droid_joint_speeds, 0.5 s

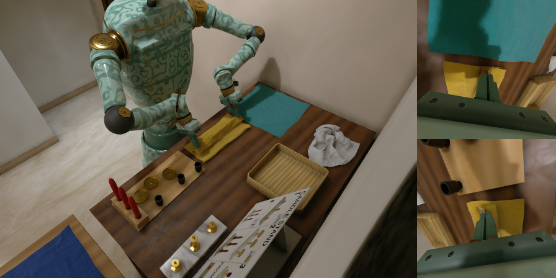R joints 81 33 -116 125 58 -94 47, 399 -120 46, 45 0 -89, -89 1 -45, 2. L joints 72 43 -106 126 53 -93 36, 405 161 43, 46 1 -89, 89 0 46, 2. Torso joints 313. Base. Camera 980 -650 897, -48 50 -72, 74 67 -2

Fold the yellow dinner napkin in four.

[0.33, 0.01, 0.18, -0.32, 0.61, 0.33, -0.63, 0.98, 0.34, -0.06, 0.20, -0.33, 0.70, 0.17, -0.53, 0.99, 0.000, 0.000, 0.000, 0.000]
